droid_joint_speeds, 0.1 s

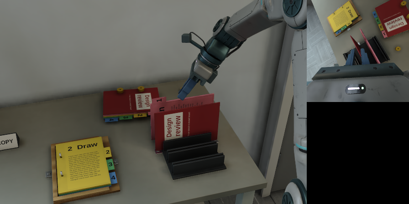R joints 87 29 17 102 33 52 -85, 317 -461 206, 54 12 -83, -8 -98 -19, 18. Torso joints 470. Base. Camera 319 469 848, 7 -81 -59, -100 -7 -2

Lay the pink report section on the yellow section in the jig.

[0.23, 0.27, -0.02, -0.55, -0.47, 0.40, -0.89, 0.84, 0.001, 0.000, 0.000, 0.00]
